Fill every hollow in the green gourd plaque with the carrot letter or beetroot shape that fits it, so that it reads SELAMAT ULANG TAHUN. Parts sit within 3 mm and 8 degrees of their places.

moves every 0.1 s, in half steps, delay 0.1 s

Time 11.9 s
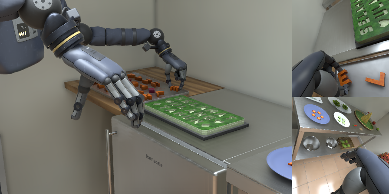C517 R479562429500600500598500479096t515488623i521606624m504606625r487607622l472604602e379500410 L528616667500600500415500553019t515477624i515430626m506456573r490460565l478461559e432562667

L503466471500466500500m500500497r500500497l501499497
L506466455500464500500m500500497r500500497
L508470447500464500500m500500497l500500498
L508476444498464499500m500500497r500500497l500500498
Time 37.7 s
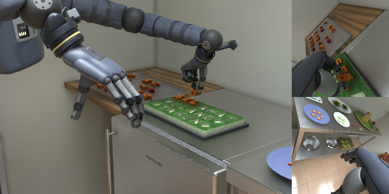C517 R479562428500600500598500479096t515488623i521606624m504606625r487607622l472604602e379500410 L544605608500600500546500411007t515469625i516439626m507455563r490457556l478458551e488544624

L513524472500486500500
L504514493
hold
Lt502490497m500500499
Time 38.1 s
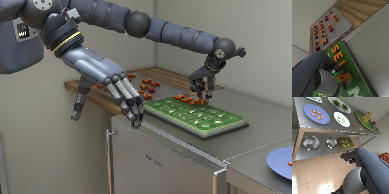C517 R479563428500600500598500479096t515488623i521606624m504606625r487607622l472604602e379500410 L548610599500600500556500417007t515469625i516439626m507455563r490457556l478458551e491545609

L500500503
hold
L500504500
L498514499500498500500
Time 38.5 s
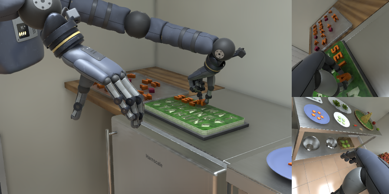C517 R479562428500600500598500479096t515488623i521606624m504606625r487607622l472604602e379500410 L548610600500600500556500417007t516469624i516439626m507455563r490457556l478458551e491545609

L497522500500496500500
L500520500
L502514501
L500506500
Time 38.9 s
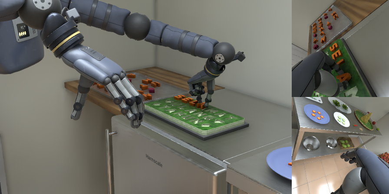C517 R479562429500600500598500479096t515488623i521606624m504606625r487607622l472604602e379500410 L547614600500600500558500418007t516469624i516439626m507455563r490457556l478458551e491547607

hold
hold
Lt501492498i501508498
L500502500t500496499i500503499
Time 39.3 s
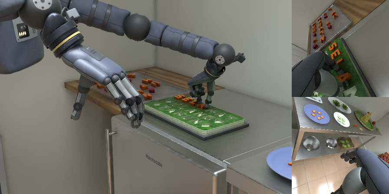C517 R479562429500600500598500479096t515488623i521606624m504606625r487607622l472604602e379500410 L547614600500600500557500418007t516469624i516439626m507455563r490457556l478458551e491547606

Lt500501500i500499500
Lt500502500i500498500
L500498500t500503500i500497500
L499492502t500504500i499496500
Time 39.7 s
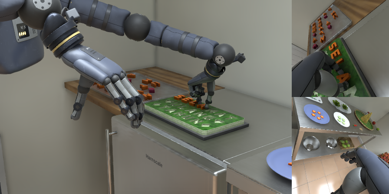C517 R479562428500600500598500479096t515488623i521606624m504606625r487607622l472604602e379500410 L547614600500600500557500418010t516471625i516437626m507455563r490457556l478458551e491547606

L499478502i500495500m500501504r500501502l501502502
L497466503500502500500t500501500i500497500m500501506r500502506l501503503
L483466514500514500500l500502505
L465472526500528500500m499500506l500501504
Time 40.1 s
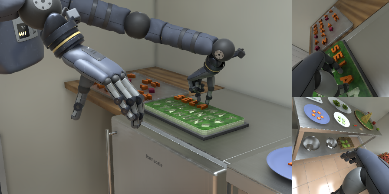C517 R479562428500600500598500479096t515488623i521606624m504606625r487607622l472604602e379500410 L547609600500600500556500417015t516474625i515432626m507456567r490459560l479461554e491546609

L447480542500534500500t499500500m499500506r500500502e473492613
L435486550500538500500r500500502l501500502e464488615
L430492553499538502500e456488609
L429496550499538502500r500500502l501500502e451486600
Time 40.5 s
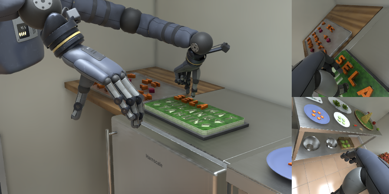C517 R479562429500600500598500479096t515488623i521606624m504606625r487607622l472604602e379500410 L535605609501600501532500405015t515474625i516432626m506456573r490459563l478461557e485544632

L429498550499538502500m500500501r500500502
L429498550500540503500l500500502
L431500552502540501500r500500501
L431502552500538500500
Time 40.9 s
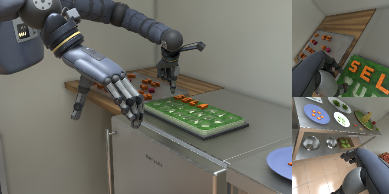C517 R479562428500600500598500479096t515488623i521606624m504606625r487607622l472604602e379500410 L519605620500600500503500400015t515474625i516432626m506457574r490459565l479461559e473541652

L429502550499538502500
L429502550499538502500
L431504552500538500500
L431506552500538500500
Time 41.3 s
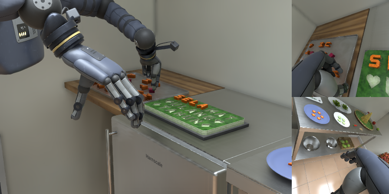C517 R479562429500600500598500479096t515488623i521606624m504606625r487607622l472604602e379500410 L504605631500600500475500403015t515474625i516432626m506457574r490459566l478461560e456535668

L431508552500538500500
L431510552500538500500
L431514552500538500500
L432516550500538500500
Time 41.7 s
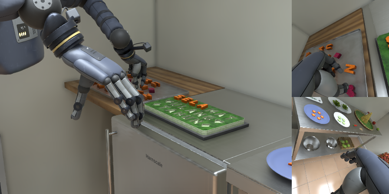C517 R479562429500600500598500479096t515488623i521606624m504606625r487607622l472604602e379500410 L489608642500600500448500415015t515474625i516432626m506457574r490459566l478461560e437524678

L442520545500536500500
L452524536499532502500
L471522523499522502500
L487516510
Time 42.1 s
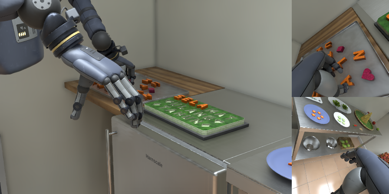C517 R479562429500600500598500479096t515488623i521606624m504606625r487607622l472604602e379500410 L477612651500600500428500430015t515474625i516432626m506457574r490459566l478461560e421512681

L497508503
L500504500
hold
hold
L500512500t500501500i499499500
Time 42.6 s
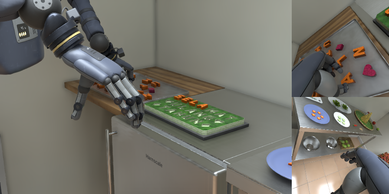C517 R479562429500600500598500479096t515488623i521606624m504606625r487607622l472604602e379500410 L476614651500600500427500432015t515474625i516432626m506457574r490459566l478461560e421511681

L500524500
L500524500
L500518500
L500510500
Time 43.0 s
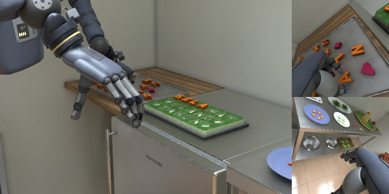C517 R479562429500600500598500479096t515488623i521606624m504606625r487607622l472604602e379500410 L476617651500600500427500432016t515475625i515431626m506457574r490459566l478461560e423513681

hold
L500500500
hold
Lt500495500i500506500
L500502500t500494500i500507500
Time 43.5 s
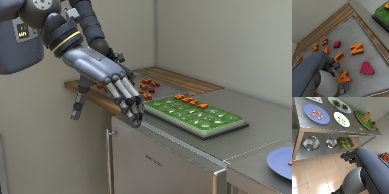C517 R479562429500600500598500479096t515488623i521606624m504606625r487607622l472604602e379500410 L476619651500600500427500432016t515475625i515431626m506457574r490459566l478461560e424514681

Lt500494500i500507500
Lt500495500i501508500
Lt501497499i501505499
Lt501495498i501507497m500500498r500500498l501499498
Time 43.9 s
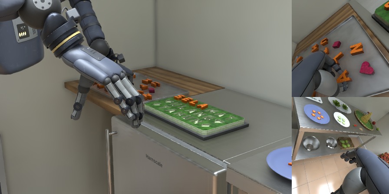C517 R479562429500600500598500479096t515488623i521606624m504606625r487607622l472604602e379500410 L476619651500600500427500432008t515470625i515437627m506456574r490459566l478461560e424514681

L500498500i501506497m500500497r500500497
L500488500t500494498l501500497
L501474498500502500500m500500497r500500497l500500498
L509464492500516500500t500493499m500500497r500500497l500500498e472478503
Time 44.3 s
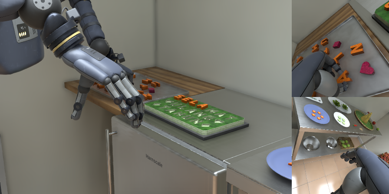C517 R479562429500600500598500479096t515488623i521606624m504606625r487607622l472604602e379500410 L476618651500600500427500432008t515471624i515439625m506456572r490459563l479461558e423514681

L520460483500532500500m500500497l500499498e469482500
L539462465500538500500m500500497r500499498l500499498
L558466452500538500500t501493498m500500497r500499498
L567472444500538500500l500499498
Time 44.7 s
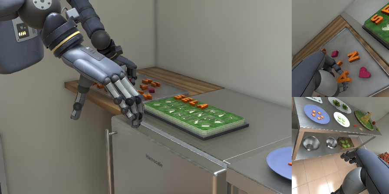C517 R479562429500600500598500479096t515488623i521606624m504606625r487607622l472604602e379500410 L481610647500600500415500447008t515470625i515438625m506456568r490459560l478460555e419510681

L570476441500538500500i501507498
L570480438498540499500m500500499r500499499
L568484440498540499500
L570486441500538500500
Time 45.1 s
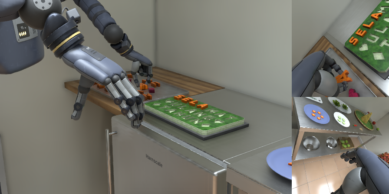C517 R479562429500600500598500479096t515488623i521606624m504606625r487607622l472604602e379500410 L496605635500600500404500474008t515470624i515438625m506456566r490458559l478459553e425515681

L571488440500538500500t501493498i501508498m500500499r500500499
L571492440498538499500l501500499
L570494438500538497500t501492498m500499498
L570494438501538498500i501508498r500499499
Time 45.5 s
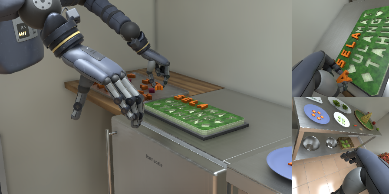C517 R479562429500600500598500479096t515488623i521606624m504606625r487607622l472604602e379500410 L511602622499600500400499502008t515470624i515438625m506456565r490458558l478459553e436523678

L571494440500538500500
L571496440500540500500t501491498m500500499r500499499l500499499
L570498441501540498500e566520461
L570500441500538497500e568516455
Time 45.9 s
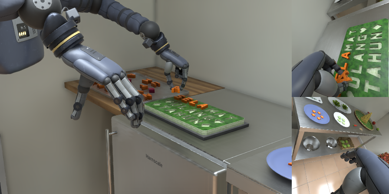C517 R479562429500600500598500479096t515488623i521606624m504606625r487607622l472604602e379500410 L527601609499600500405499531008t515470624i515438626m506455564r490457557l479459552e450531672

L571502440498538499500e565524450
L570506438500538500500e566526443
L568510440501538498500
L570514441500540497500
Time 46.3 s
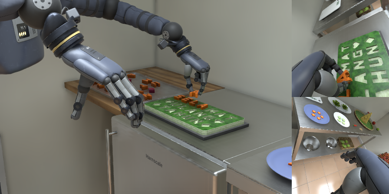C517 R479562429500600500598500479096t515488623i521606624m504606625r487607622l472604602e379500410 L543602596499600500417499557008t515470624i515438626m506455563r490457557l478458551e465536662

L566518443498540499500
L555526452500536500500
L544530463501532498500
L524526481501520498500
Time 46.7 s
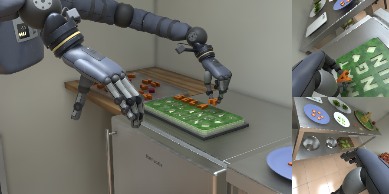C517 R479562428500600500598500479096t515488623i521606624m504606625r487607622l472604602e379500410 L557606584499600500437500578008t515470624i515438626m506455563r490457557l478458551e478542645

L508516494
L502506501
hold
hold
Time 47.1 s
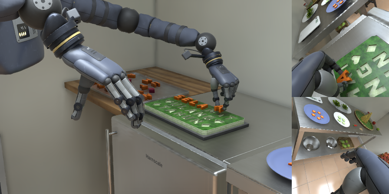C517 R479562429500600500598500479096t515488623i521606624m504606625r487607622l472604602e379500410 L560610581500600500444500583008t515470624i515438626m506455563r490457557l478458551e481545639

hold
L500512500
L499522502
L497522500
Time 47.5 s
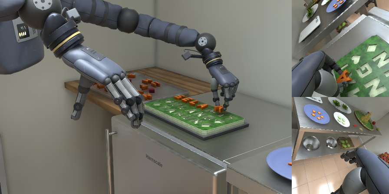C517 R479562428500600500598500479096t515488623i521606624m504606625r487607622l472604602e379500410 L560611581500600500444500583008t515470624i515438626m506455563r490457557l478458551e481545639

L499514502
L500508500
L500502500
hold
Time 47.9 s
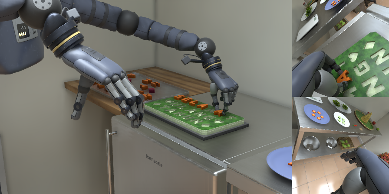C517 R479562429500600500598500479096t515488623i521606624m504606625r487607622l472604602e379500410 L560614581500600500444500583008t515470624i515438626m506455563r490457557l478458551e481547638

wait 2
L500502500t500494498i501507498r500500499
Lt500498500i500502500
L500502500t500501500i500499500r500500501
Lt500502500i500497500r500500501
L500498500t500503500i499496500
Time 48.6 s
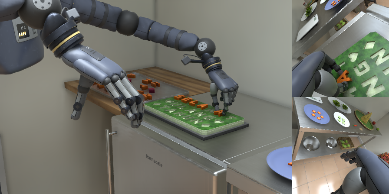C517 R479562429500600500598500479096t515488623i521606624m504606625r487607622l472604602e379500410 L560614581500600500444500583009t515471624i515438626m506455563r490457556l478458551e481547638

L500492500i499496500
L500478500i499496500m500500502r500501501l500501501
L498466506i500498500m500499504r500501502l500500503
L484464531m500500505r500503504l500502505
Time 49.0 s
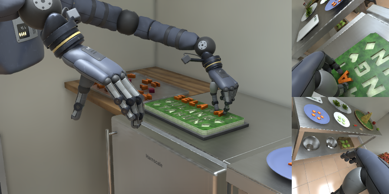C517 R479562429500600500598500479096t515488623i521606624m504606625r487607622l472604602e379500410 L560613581500600500444500583014t515474624i515434626m506455564r490457557l478458551e481546638

L470472561500498500500m500501507r500502507l500501503e470474561
L458482585l501503504
L452488595m500500503r500499503
L451492600499498502500m500500502r500500502l501501503
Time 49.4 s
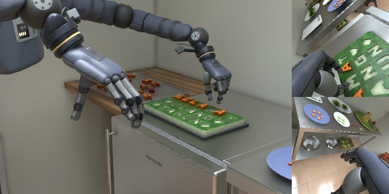C517 R479562428500600500598500479096t515488623i521606624m504606625r487607622l472604602e379500410 L554606593500600500443500582015t515474624i515432626m507456571r490460564l478460556e474541650

L451494600m500500502
L449496598
L449498598500498500500m500500502l500500501
L451498600
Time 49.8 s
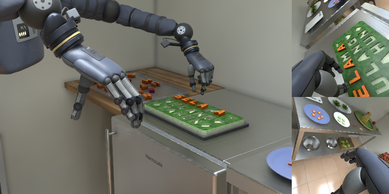C517 R479562429500600500598500479096t515488623i521606624m504606625r487607622l472604602e379500410 L543605614500600500442500582015t515474624i515432626m507456573r491460566l479461559e460538664

L451500600
L452500598
L452502598502498501500
L451502600
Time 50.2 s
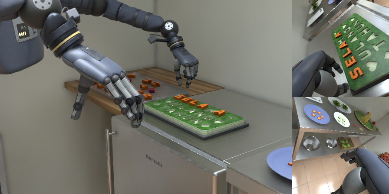C517 R479562429500600500598500479096t515488623i521606624m504606625r487607622l472604602e379500410 L532605635500600500441500581015t515474624i515432626m507456574r491460566l479461559e447532673

L451504600500498500500
L451504600
L451506600499498502500
L449506598
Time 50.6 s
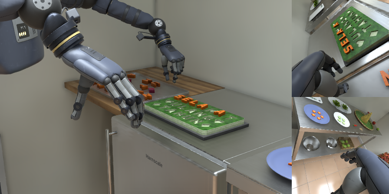C517 R479562429500600500598500479096t515488623i521606624m504606625r487607622l472604602e379500410 L521605657501600500440500580015t515474624i515432626m507456574r491460566l479461559e437525678

L449508598
L452508598502498501500
L452510598
L452514598500498500500
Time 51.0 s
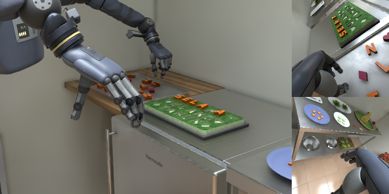C517 R479562429500600500598500479096t515488623i521606624m504606625r487607622l472604602e379500410 L510607678500600500439500579015t515474624i515432626m507456574r491460566l479461559e433520679

L453516594
L467514564
L484510531
L492506516
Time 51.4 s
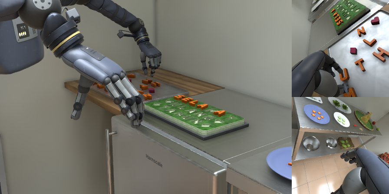C517 R479562429500600500598500479096t515488623i521606624m504606625r487607622l472604602e379500410 L500610697500600499438501579015t515474624i515432626m507456574r491460566l479461559e433522679

L493504515
L492506516
L493508515
L492508516
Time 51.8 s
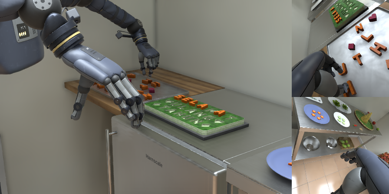C517 R479562428500600500598500479096t515488623i521606624m504606625r487607622l472604602e379500410 L498611700500600500438500579015t515474624i515432626m507456574r491460566l479461559e434524679

L492508516500498500500
L493510512
L495510506
hold
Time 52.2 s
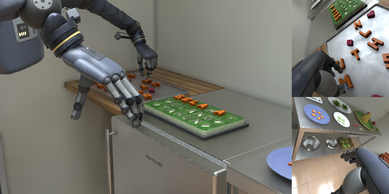C517 R479562429500600500598500479096t515488623i521606624m504606625r487607622l472604602e379500410 L497613703500600500438500578015t515474624i515432626m507456574r491460566l479461559e435526678

hold
hold
L500504500t500507500i500493500
L500508500t500509500i500491500
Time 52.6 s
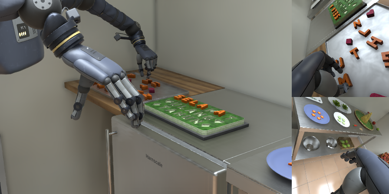C517 R479562429500600500598500479096t515488623i521606624m504606625r487607622l472604602e379500410 L496614704500600500438500578015t515474624i515432626m507456574r491460566l479461559e435527678

L500510500
L500510500
L498512499
L498514499
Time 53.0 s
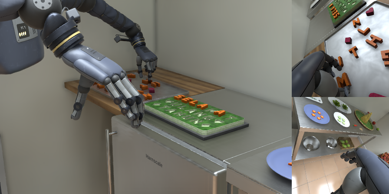C517 R479562429500600500598500479096t515488623i521606624m504606625r487607622l472604602e379500410 L496616704500600500438500578028t515483624i515424626m507456574r491460566l479461559e436529678

L500514500
L501512498
L501508498
L500502500
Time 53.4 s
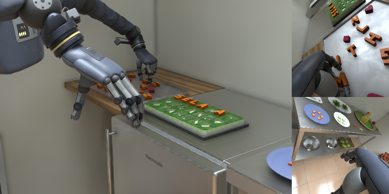C517 R479562429500600500598500479096t515488623i521606624m504606625r487607622l472604602e379500410 L496619703500600500438500578028t515483624i515423626m507456574r491460566l479461559e437531678

hold
hold
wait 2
Le493510502
hold
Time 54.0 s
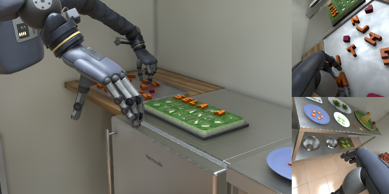C517 R479562429500600500598500479096t515488623i521606624m504606625r487607622l472604602e379500410 L496619704500600500438500578028t515483624i515423626m507456574r491460566l479461559e437532677

hold
Le493512502
hold
Le493512502
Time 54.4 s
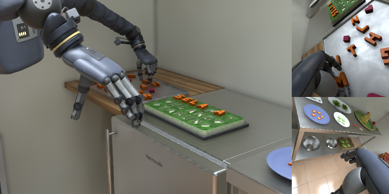C517 R479562429500600500598500479096t515488623i521606624m504606625r487607622l472604602e379500410 L497619703500600500438500578028t515483624i515423626m507456574r491460566l479461559e435534678

Le492512501
Le489518501
hold
Le490518499
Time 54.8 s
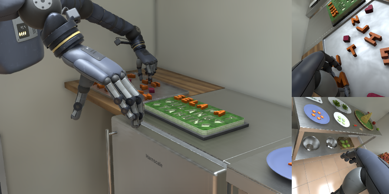C517 R479562429500600500598500479096t515488623i521606624m504606625r487607622l472604602e379500410 L496619704500600500438500578028t515483624i515423626m507456574r491460566l479461559e433536678

Le488522498
Le490524497
Le493524496
Le491524495
